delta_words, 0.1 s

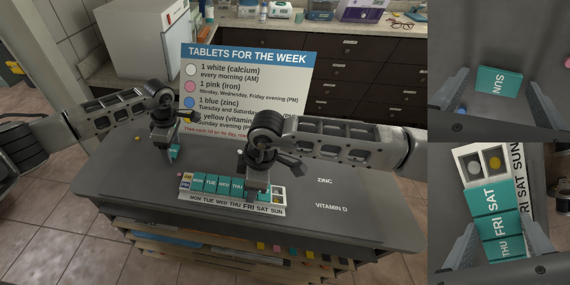R 99 461 266, 0 100 0, -17 0 -98, 55. L -134 479 414, 0 100 0, -15 0 -99, 76. Base. Camera 508, 0 73 68, 100 0 0

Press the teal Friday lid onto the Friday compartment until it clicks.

R down 1 tipaway 0 close 10 L up 1 B500500500
